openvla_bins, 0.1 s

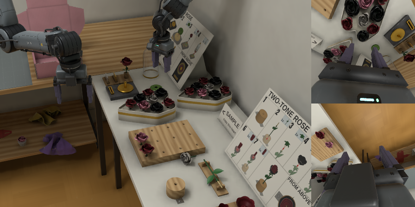R -277 -17 1404, -1 82 57, -100 3 -6, 94. L 24 -156 1717, 0 82 57, -75 -38 54, 53. Base. Camera 1048, 1 -82 -57

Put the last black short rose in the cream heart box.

done
